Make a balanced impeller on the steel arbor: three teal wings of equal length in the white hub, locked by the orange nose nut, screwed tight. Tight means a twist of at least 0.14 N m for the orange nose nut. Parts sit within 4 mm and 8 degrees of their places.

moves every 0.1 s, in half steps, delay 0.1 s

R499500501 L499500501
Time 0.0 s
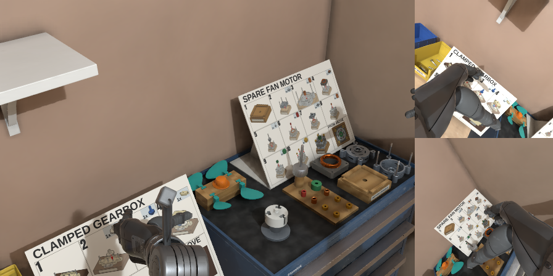C531 R616626488420543541546501589096t515488623i521606624m504606625r487607622l472604602e710643460 L472645418524538589597486480096t515512623i521394624m504394625r487393622l472396602e485686322

B502499495
B505498482
B510496465
L499500507 B515495450
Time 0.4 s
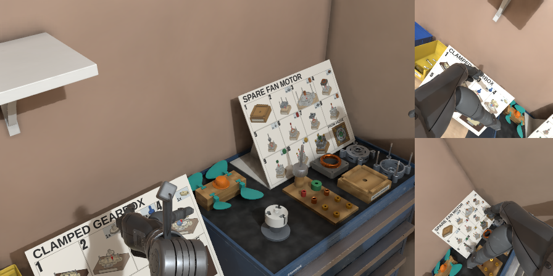C531 R620626488421543544549501587096t515488623i521606624m504606625r487607622l472604602e712643459 L473645423527538588596487476096t515512623i521394624m504394625r487393622l472396602e484686326

B518493440
B519492436
B519493436
B517494441
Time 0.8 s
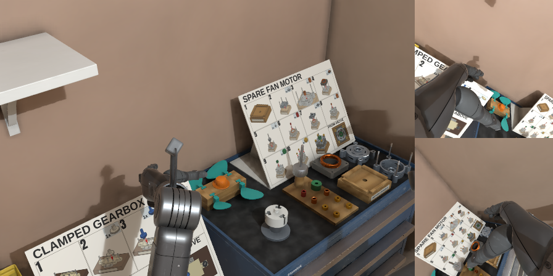C531 R638627494431543558565501576096t515488623i521606624m504606625r487607622l472604602e722643448 L481645457543538582590486459096t515512623i521394624m504394625r487393622l472396602e475686356

B513494452
B509496467
B505498485
hold
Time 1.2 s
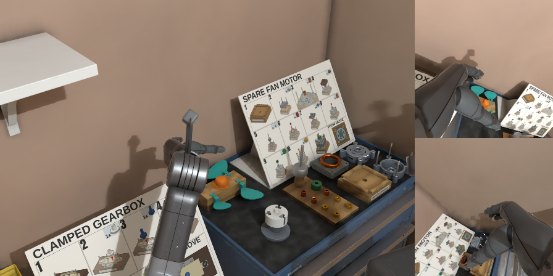C531 R651627495439543566574501568096t515488623i521606624m504606625r487607622l472604602e730643437 L492645479553538576584486448096t515512623i521394624m504394625r487393622l472396602e471686383

hold
hold
hold
hold
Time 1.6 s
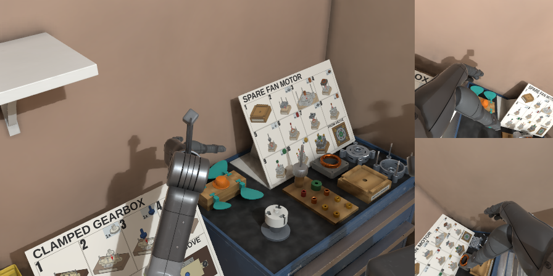C531 R651626494439543566574501568096t515488623i521606624m504606625r487607622l472604602e730643436 L491645478553538576584486448096t515512623i521394624m504394625r487393622l472396602e471686384

hold
Li499500500m500504500
Li498500500m500524497r500516501l500505502
Li496500500m501551480r500543492l502529507
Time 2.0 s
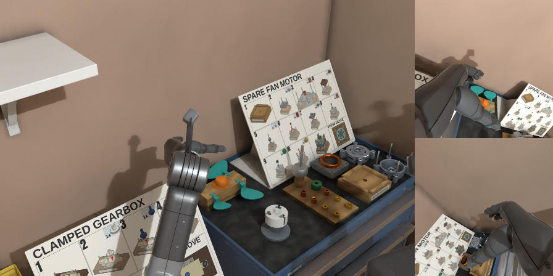C531 R651626494439543566574501568096t515488623i521606624m504606625r487607622l472604602e730643436 L491645478553538576584486448096t515512623i521394624m504396625r487393622l472396602e471686384

Li495500500m502556456r502563465l506558492
Lm502536456r503550448l507559464
Lm501513472r503524456l505535455
Lm501503491l501509468
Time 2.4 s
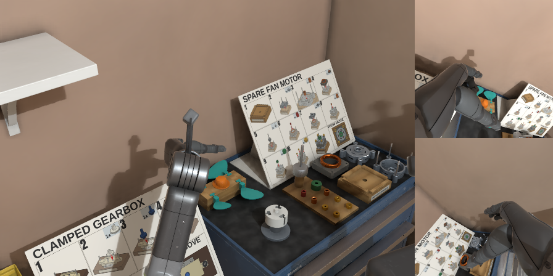C531 R651626494439543566574501568096t515488623i521606624m504606625r487607622l472604602e730643436 L491645478553538576584486448071t515512623i516396624m506455582r490460581l479460584e471686384

Lm500501495l500500488
Lt500499500i500502500r500499496l501500494
L509510514497496500500t500493501i500507501
L521522527494492500500t500488501i500512500l500499497
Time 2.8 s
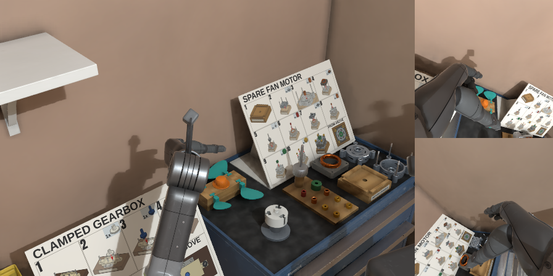C531 R651626494439543566574501568096t515488623i521606624m504606625r487607622l472604602e730643436 L491645478553538576585486448068t515511623i515399625m506456575r491460568l479462562e471686384

L530532538487484502500t500485501i500508499
L536536544479474502500t500487500
L537536545476468502500t500487500i500506499
L536534544476468502500t500486500i500511500
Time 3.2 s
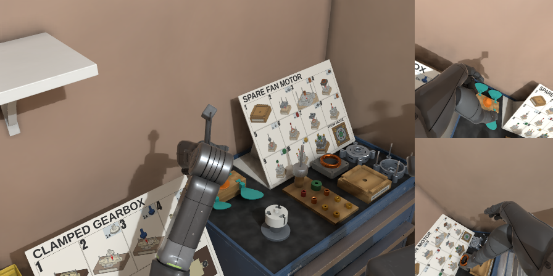C531 R651626494439543566574501567096t515488623i521606624m504606625r487607622l472604602e730643436 L497652486542547578591482462047t515495624i515410625m506456575r490460566l479461560e473686393

L533536544476468502500t500487500i500514500
L529536546476468502500t500489500i500513500e527462577
L524540547475468504500t500499500i500503500e524448560
L516540547475468504500t501491499i501510499m500500498r500500498l500500498e525444553
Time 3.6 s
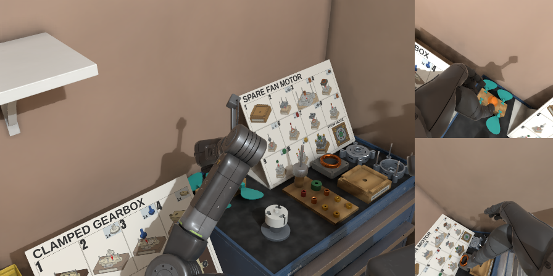C531 R651627495439543566574501567096t515488623i521606624m504606625r487607622l472604602e730643436 L503660495523561576597479487025t515481624i515425625m506456575r490460566l479461560e477680411

L508542548476468502500t500501500i500502500m500500499r499500500l501500500e527450550
L498542547476468502500t499497500i499503500e530450547
L489542547476468502500t500492499i500508499m500500499r499500500l500500499e533452544
L482542546476468502500t499500500i499499500m500500501r500500501l500500501e537454545
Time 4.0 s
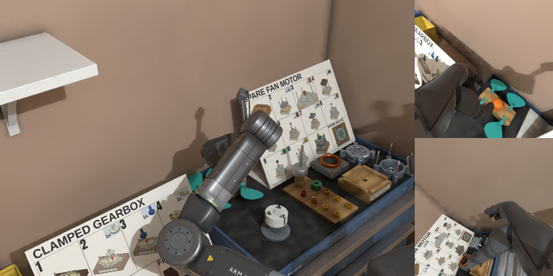C531 R651627495439543566574501567096t515488623i521606624m504606625r487607622l472604602e730643436 L503670505505574567597481513021t515479624i515428625m506456573r490460566l479461560e483669421

L475540542476468502500t500501500i500499500l500501500e540460545
L469538539476468502500l500500501e544460546
L466536540476468502500e550460546
Re501500501 L465538538476468502500e560464550
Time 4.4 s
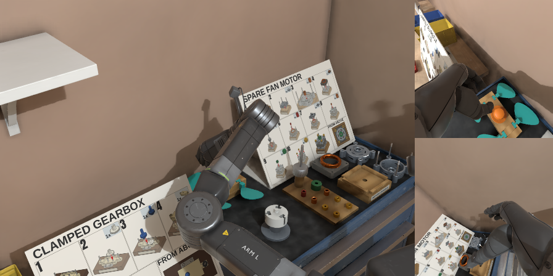C531 R651627495439543566574501568096t515488623i521606624m504606625r487607622l472604602e730643436 L497679513490585552592488538020t515478624i515429625m506456574r490460566l478461560e491661431

L465538538476468502500e570474554
L465542538476470502500e580494563
L473544529482476502500
L484546518490484502500
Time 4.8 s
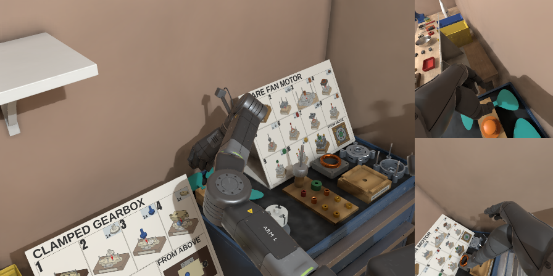C531 R651627495439543566574501567096t515488623i521606624m504606625r487607622l472604602e730643437 L490688521479592533581497559020t515478624i515429625m506456574r490460567l478461560e505655442

L489534506496492502500
hold
hold
L500498497
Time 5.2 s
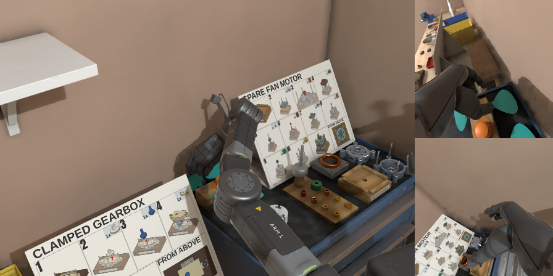C531 R651627495439543566574501568096t515488623i521606624m504606625r487607622l472604602e730643437 L488693522476593529578500563020t515478624i515429625m506456574r490460567l478461560e511659447

hold
L500502500t500496500i499503500
L500512500t500495500i500504500r500500499l501500499
L500522500t500499500i500499500l501500500
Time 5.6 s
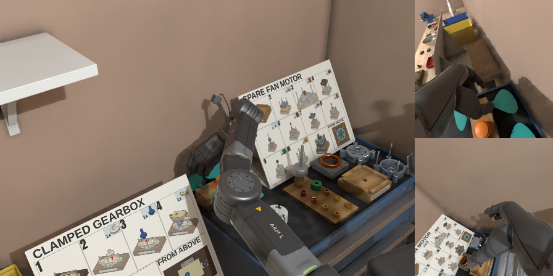C531 R651627495439543566574501568096t515488623i521606624m504606625r487607622l472604602e730643437 L489694523476593529578500563018t515476624i515430625m506456574r490460567l478461560e511659447

L500526500t500498500i500502500
L500526500t501490498i501510498m500500498r500500498l500500498
L503526500500502497500t500499500i500502500m500500501r500500501l500501500
L503524500t500494499i500505499m500500499r500500499l500500499
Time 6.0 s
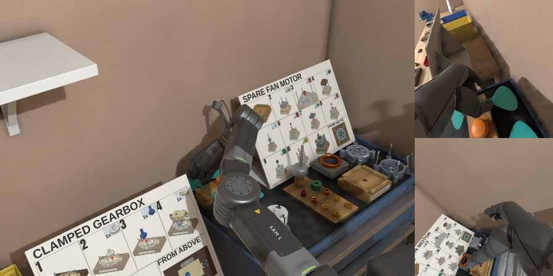C531 R651627495439543566574501568096t515488623i521606624m504606625r487607622l472604602e730643437 L489699523476593529578500563009t515470623i516436624m506457573r490460565l479461559e511662448

L500524500500502500500t499505501i499496501m500500501r500500501l500500501
L499526499t500504501
L499526499
L499524499
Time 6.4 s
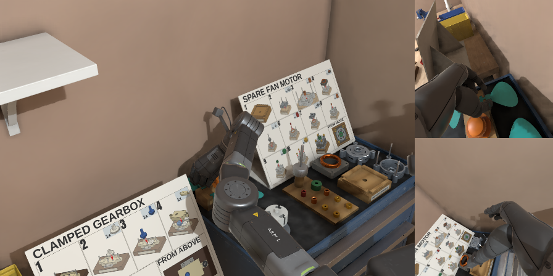C531 R651627495439543566574501568096t515488623i521606624m504606625r487607622l472604602e730643437 L489705523477593529578500562013t515473624i515433625m506457574r490460566l478461559e510665448

L499520499i500499500
L500514497
L500506497
hold
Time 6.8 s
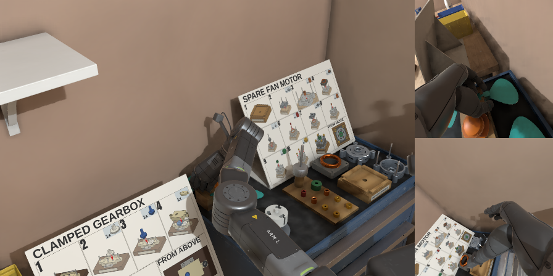C531 R651627495439543566574501568096t515488623i521606624m504606625r487607622l472604602e730643437 L490709523477593529578500562014t515474625i515432625m506457574r490460566l478461559e510667448

hold
Lt499500500
hold
L497498497
hold
hold
L498498496
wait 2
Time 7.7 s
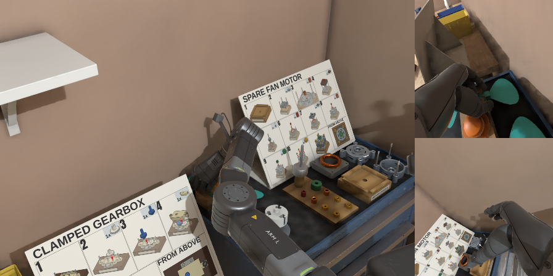C531 R651627495439543566574501568096t515488623i521606624m504606625r487607622l472604602e730643437 L489709523477593529578500562015t515474625i515432625m506457574r490460566l478461559e509668448

Lt499495499i500503500
L497500497t500494500i500504500
hold
Lt499496500i500504500
Lt499495500i500504500
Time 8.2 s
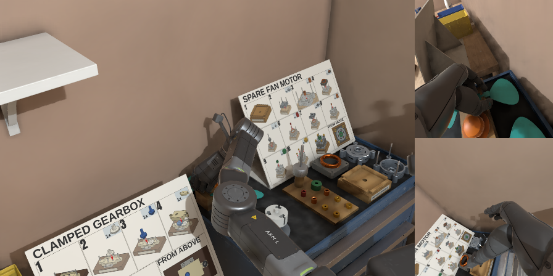C531 R651627495439543566574501568096t515488623i521606624m504606625r487607622l472604602e730643437 L489709523477593529578500562008t516469625i515436625m506457574r490460566l478461559e509668448

Lt499495500i500504500
Lt499495500i500504500
Lt499495500i500504500
Lt499498499i500501500
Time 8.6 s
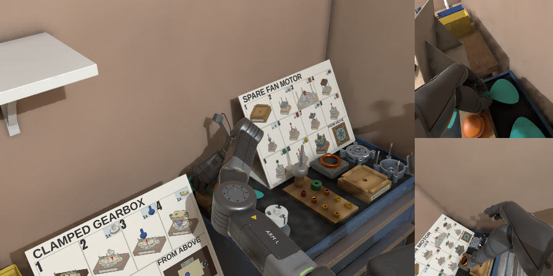C531 R651627495439543566574501568096t515488623i521606624m504606625r487607622l472604602e730643437 L489709523477593529578500562002t516465625i515440626m506457574r490460566l478461559e509668448

Lt500494498i501505498m500500499r500500499l501500499
Lt501490496i502509496m500500497r500500497l501500497
hold
L497492497t500493498i501506499m500500497r500500497
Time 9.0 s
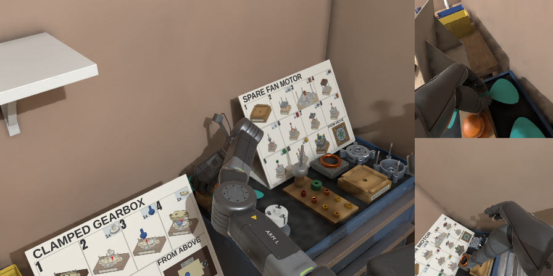C531 R651627495439543566574501568096t515488623i521606624m504606625r487607622l472604602e730643437 L489709523477593529578500562001t516464624i516441625m506456572r490460564l479461558e509668448

L497480497t499495498i500504499m500500497r500500497l500500498
L497462497m500500497l500500498
L499444499t500495499m500500497r500499498l500499498e508464497
L505434494501504499500m500500497r500499498
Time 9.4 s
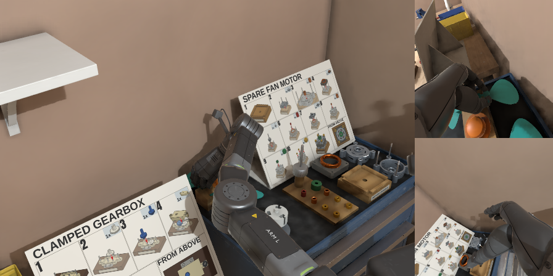C531 R651627495439543566574501568096t515488623i521606624m504606625r487607622l472604602e730643437 L489704523477593529578500562001t515464624i516440625m506456569r490460561l479461555e510666447

L521430484501514499500
L537438474503522500500
Re500500500 L551462465504532501500e456462456
L562486459504538501500t501493498i501506498r500499499e454456449
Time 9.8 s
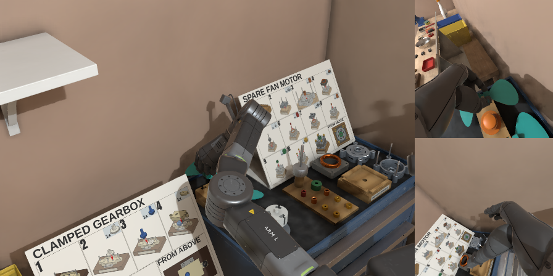C531 R651627495439543566574501568096t515488623i521606624m504606625r487607622l472604602e730643437 L495691520481592533585499553001t515464625i516440625m506456567r490459560l479460554e506658444

L568496454503540500500t501492497i501507498l500499499e461454451
L568500454503540500500t501491497i501508498m500499498r500499498l500499498e469460455
L568500456504540498500t502490497i502509497e472474460
L566502458504540498500t502489497i502511497m500499497r500499498l500499498e476484467
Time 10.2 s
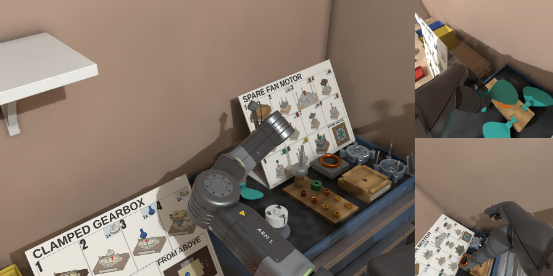C531 R651626495439543566574501568096t515488623i521606624m504606625r487607622l472604602e730643437 L509690512490591540596499527001t515464624i516440625m506456566r490458558l478459553e498649434

L568500459503540500500
L568496459503540500500i501511496r499499498
L566500458503540500500t501491497i501510497m500500499
L565500459504540498500t501489496i501511496
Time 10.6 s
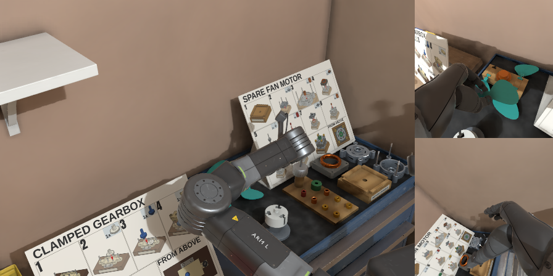C531 R651627495439543566574501568096t515488623i521606624m504606625r487607622l472604602e730643437 L524691503502590544600499498001t516464624i516441625m506455563r490457556l478458551e493647427

L565498459504540498500
L564500461503538500500t501492498i501507498e494494486
L560504465503530500500t501495499i501504499m500500501
L547512473501520499500m500501502r500500502l501501501
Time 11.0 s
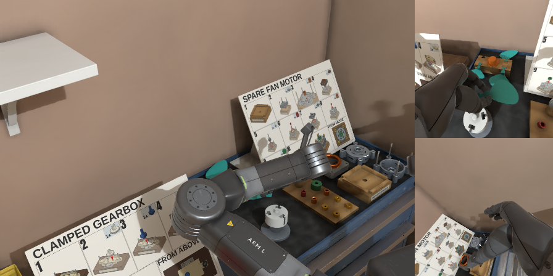C531 R651627495439543566574501568096t515488623i521606624m504606625r487607622l472604602e730643437 L538691495514589544596500471001t516464624i516441625m507455563r490457556l478458551e491647424

L528522485500512500500m500501503r500501502l501501502
L510524495r500501502
L501516499
hold
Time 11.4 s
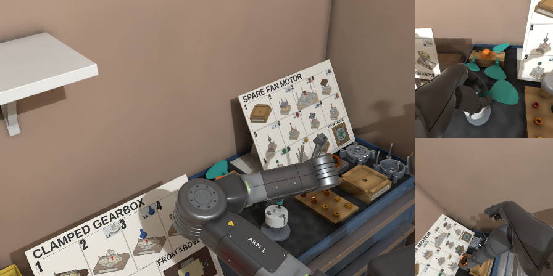C531 R651627495439543566574501568096t515488623i521606624m504606625r487607622l472604602e730643437 L544695492517588544593500464001t516464625i516440625m507456566r490458558l478459553e491648425

hold
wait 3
L496498502
hold
hold
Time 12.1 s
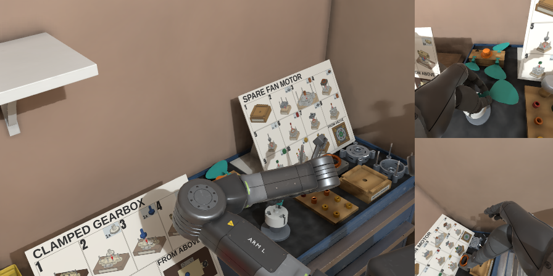C531 R651627495439543566574501568096t515488623i521606624m504606625r487607622l472604602e730643437 L544695492517588544593500464001t516464625i516440625m507456566r490458558l478459553e491648425

hold
Lt501493498i501507498m500500501r500500501
L497500500t501492497i501509497m500500499r500499500
Lt501491497m500499498r500499499l500500499
Li501510497r500499498l500499498
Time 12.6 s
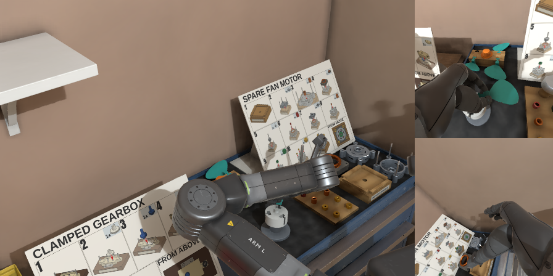C531 R651627495439543566574501568096t515488623i521606624m504606625r487607622l472604602e730643437 L544695492517588544593500464001t516464624i516440625m507456566r490458559l478459553e491648425

Li501509497m500499498r500499498
hold
hold
L499502499503500500500
L498506496509498502500
